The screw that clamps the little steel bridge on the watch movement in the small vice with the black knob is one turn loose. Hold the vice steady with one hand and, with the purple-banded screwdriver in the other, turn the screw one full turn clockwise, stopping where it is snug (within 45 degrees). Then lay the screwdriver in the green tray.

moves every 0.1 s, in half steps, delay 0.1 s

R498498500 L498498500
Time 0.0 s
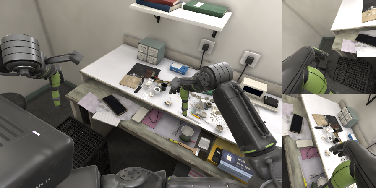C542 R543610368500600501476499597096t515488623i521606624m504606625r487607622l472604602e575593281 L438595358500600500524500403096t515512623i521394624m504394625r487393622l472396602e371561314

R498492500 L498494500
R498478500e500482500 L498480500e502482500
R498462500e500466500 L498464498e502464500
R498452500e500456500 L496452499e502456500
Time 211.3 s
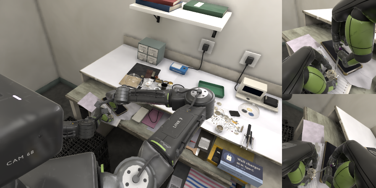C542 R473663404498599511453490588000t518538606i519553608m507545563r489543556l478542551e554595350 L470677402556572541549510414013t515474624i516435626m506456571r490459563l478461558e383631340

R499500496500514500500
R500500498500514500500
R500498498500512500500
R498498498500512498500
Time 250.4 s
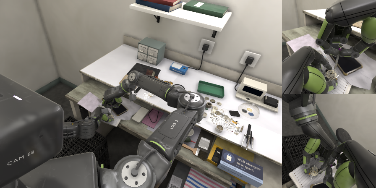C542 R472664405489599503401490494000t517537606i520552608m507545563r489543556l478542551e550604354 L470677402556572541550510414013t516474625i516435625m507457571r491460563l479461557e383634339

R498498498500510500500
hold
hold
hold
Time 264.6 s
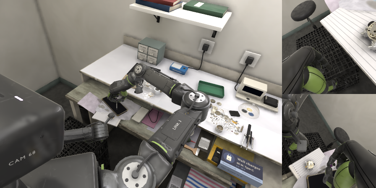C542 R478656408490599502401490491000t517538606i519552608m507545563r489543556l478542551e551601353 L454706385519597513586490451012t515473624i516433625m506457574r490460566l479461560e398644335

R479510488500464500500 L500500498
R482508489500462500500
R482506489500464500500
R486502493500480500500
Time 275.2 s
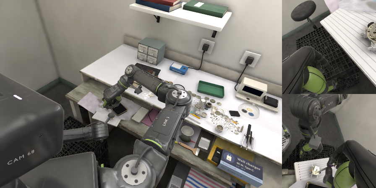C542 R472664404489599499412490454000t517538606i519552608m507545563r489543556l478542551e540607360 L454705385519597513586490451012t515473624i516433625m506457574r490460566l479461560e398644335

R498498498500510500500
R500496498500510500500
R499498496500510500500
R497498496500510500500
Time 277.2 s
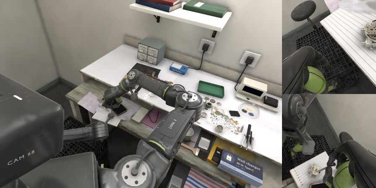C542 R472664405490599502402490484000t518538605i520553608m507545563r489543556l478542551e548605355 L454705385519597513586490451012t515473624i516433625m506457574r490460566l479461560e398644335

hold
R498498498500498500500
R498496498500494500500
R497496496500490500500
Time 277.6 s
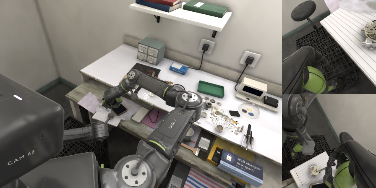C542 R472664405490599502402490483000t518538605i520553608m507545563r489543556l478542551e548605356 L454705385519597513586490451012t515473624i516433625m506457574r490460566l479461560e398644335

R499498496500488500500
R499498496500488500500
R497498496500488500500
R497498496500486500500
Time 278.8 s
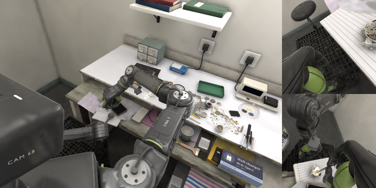C542 R472664404489599499412490454000t518538605i520553608m507545563r489543556l478542551e541607360 L454705385519597513586490451012t515473624i516433625m506457574r490460566l479461560e398644335

R499498496500486500500
R497496496500486500500
R500498498500486500500
R500498498500488500500
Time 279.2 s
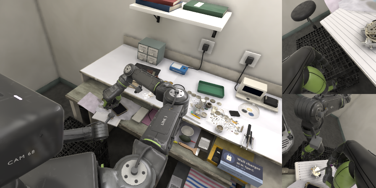C542 R472664404489599498416490446000t518538605i520553608m507545563r489543556l478542551e538607362 L454705385519597513586489451012t515473624i516433625m506457574r490460566l479461560e398644335

R497498496500488500500
R497498496502486500500
R500498498502486500500
R499498496500488500500
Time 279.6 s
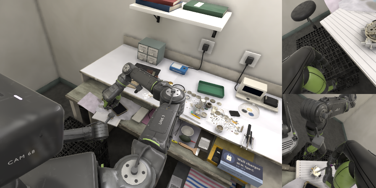C542 R472664404490599497422490438000t518538605i520553608m507545563r489543556l478542551e535607363 L454705385519597513586490451012t515473624i516433625m506457574r490460566l479461560e398644335

R499496496500490500500
hold
hold
hold
R498494498
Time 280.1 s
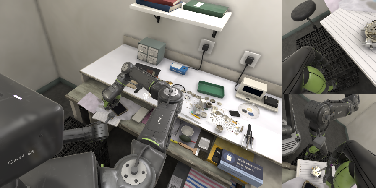C542 R472664404490599496426490434000t518538605i520553608m507545563r489543556l478542551e534607364 L454705385519597513586490451012t515473624i516433625m506457574r490460566l479461560e398644335

R498488498
R500484498
R499476496 L497496496
R499450496 L491486485496500499500
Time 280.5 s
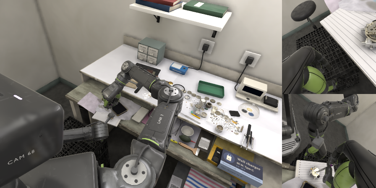C542 R472661404490599496426490434000t518538605i520553608m507545563r489543556l478542551e534606364 L454705385519597513586489451012t515473624i516433625m506457574r490460566l479461560e398644335

R499422496e500464500 L483474477491500496500
R499408496e498458500 L478462472495500495500
R499410496500500498500e496462499 L474456473503500493500
R499422496500504498500t501504499i500495498e496466499 L473450475513500491500
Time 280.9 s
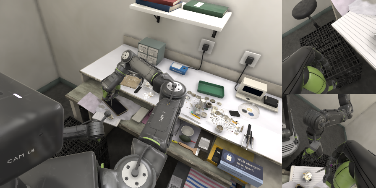C542 R472646404490599497426490434000t518538605i520553608m507545563r489543556l478542551e534600363 L451700381522597510586485451012t515473624i516433625m506457574r490460566l479461560e393643335

R502432498500510500500 L469442478522500489500
R504452497498518500500 L467438478528500488500
R504468499498526500500 L467434480532500487500e439486492
R506484499500532498500 L465436478532500487500e441484491
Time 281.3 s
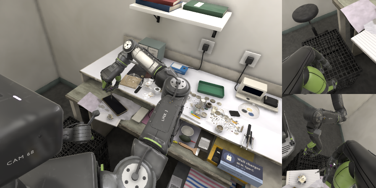C542 R473633404490599497419490442000t518538606i519552608m507545563r489543556l478542551e536594362 L445687377530592527585487448012t515473624i516433625m506457574r490460566l479461560e380642334

R508494498500536498500 L463440479533500489500e442488487
R508498500498536500500 L455446480527500491500e442488483
R511496502498536500500 L447452482521500492500e439484480
R515498503498538500500 L438462484513500495500e432482475
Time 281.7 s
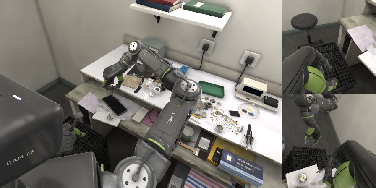C542 R475632405490599499406490468000t518538606i519552608m507545563r489543556l478542551e545593356 L435673373538580547584492446012t515473624i516433625m506457574r490460566l479461560e363638330

R517498503498538500500 L428468486508500498500e431480469
R519498504498538500500 L420474487504500499500e423476460
R522498506498538500500 L416476488e421472453
R525498505498536500500 L416476488e422470446
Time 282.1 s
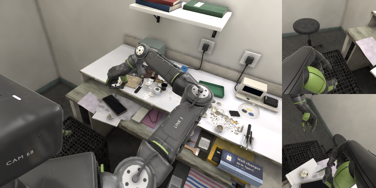C542 R479632406489599500401489493000t518538606i519552608m507545563r489543556l478542551e551593352 L421668371539578550584493445013t515473624i516433625m506457574r490460566l479461560e351634325

R528498507498536502500 L422480487e429472443
R530498508496538503500 L451488491
R535498509496538503500
R537498511496538503500
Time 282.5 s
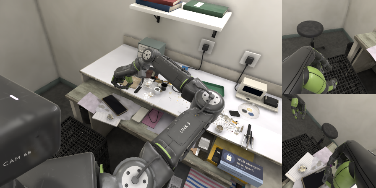C542 R486632408487599501404487524000t518538606i519552608m507545563r489543556l478542551e560594344 L407665370539578550583493445013t515473624i516433625m506457574r490460566l479461560e337629314

R539498513496536503500
R541496512496536503500
R543496512496538503500
R545496511497538505500
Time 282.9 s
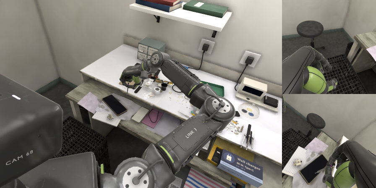C542 R496632411485599502415486551000t518538606i519552608m507545563r489543556l478542551e565595337 L408665370539578550584493445013t515473624i516433625m506457574r490460566l479461560e337629314

R545498513497536505500
R550498516497536505500
R552498516497536507500 L498498498
R556496515497538507500
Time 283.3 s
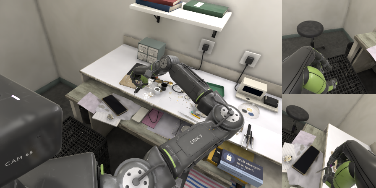C542 R505632414481598504430484570000t518538606i519552608m507545563r489543556l478542551e568597333 L408665370539578550584493445013t515473624i516433625m506457574r490460566l479461560e337629314

R558496515497536507500
R560496516499536506500
R563498520499538506500
R565498520500538508500
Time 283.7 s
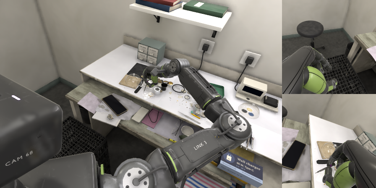C542 R518632419478597508453482586000t518538606i519552608m507545563r489543556l478542551e572599327 L408665370539578550584493445013t515473624i516433625m506457574r490460566l479461560e337629314

R567498519500536508500
R569496521502536508500
R571496520502536508500
R574498522502536510500
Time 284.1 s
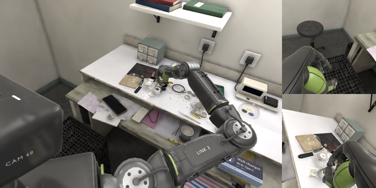C542 R533631424474595515479479596000t518538606i519552608m507545563r489543556l478542551e574601322 L408665370539578550584493446013t515473624i516433625m506457574r490460566l479461560e337629314

R574498522502536510500
R578498523504536509500
R580496525506536509500t500505497
R582496524506536509500
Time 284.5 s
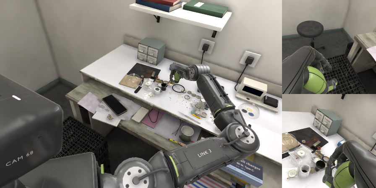C542 R553631430472592526511476597000t518538606i519552608m507545563r489543556l478542551e575603319 L408665370539578550584493446013t515473624i516433625m506457574r490460566l479461560e337629314

R584496524506536509500
R587498526506538509500
R589498527508538509500
R589496527508536509500e495490513 Le500500502
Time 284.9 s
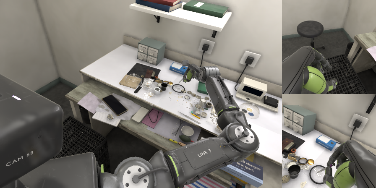C542 R572631436474589538538474589000t518538606i519552608m507545563r489543556l478542551e575603320 L408665370539578550584493446013t515473624i516433625m506457574r490460566l479461560e337629314

R591496527509536506500
R596494530511536506500
R596500530509536506500
R596500530511536506500
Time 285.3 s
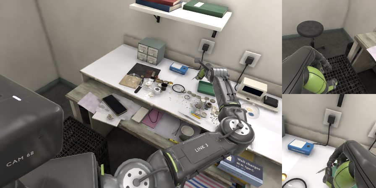C542 R593631443480585549561471574000t518538606i519552608m507545563r489543556l478542551e572601326 L408665370539578550584493446013t515473624i516433625m506457574r490460566l479461560e337629314

R589502527511532506500
R574510522509528504500
R556520517507522503500
R533532512504514501500
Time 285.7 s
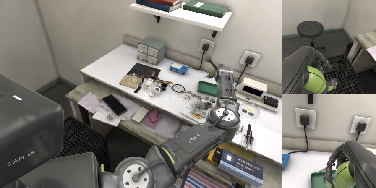C542 R609633448487581558575470559000t518538606i519552608m507545563r489543556l478542551e568601334 L408665370539578550584493446013t515473624i516433625m506457574r490460566l479461560e337629314

R515540505504508501500
R504528499
hold
R499496496
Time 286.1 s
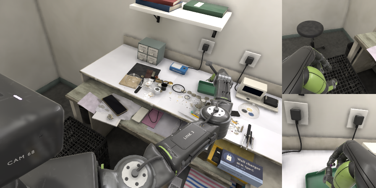C542 R612640449489579560578469555000t518538606i519552608m507545563r489543556l478542551e565604338 L408665370539578550584493446013t515473624i516433625m506457574r490460566l479461560e337629314

hold
hold
hold
hold
R495496497
